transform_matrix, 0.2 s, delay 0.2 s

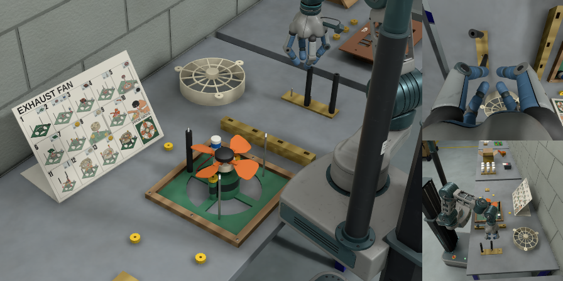R 453 -239 988, 0 1 -100, 56 83 0, 30, tips 0 -24 157, 24 0 157, 0 24 157, -24 0 157. Base. Camera -609 1089 2024, 58 -52 -63, -67 -74 0
matrix: -0.830 0.557 -0.002 0.453 0.557 0.830 0.006 -0.239 0.005 0.003 -1.000 0.988; gripper: 0.030; thumb: 0.000 -0.024 0.157; index: 0.024 0.000 0.157; middle: 0.000 0.024 0.157; ring: -0.024 0.000 0.157
base: 0.000 0.000 0.000

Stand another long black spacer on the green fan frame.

matrix: -0.830 0.558 0.000 0.453 0.558 0.830 -0.001 -0.267 -0.001 0.000 -1.000 0.974
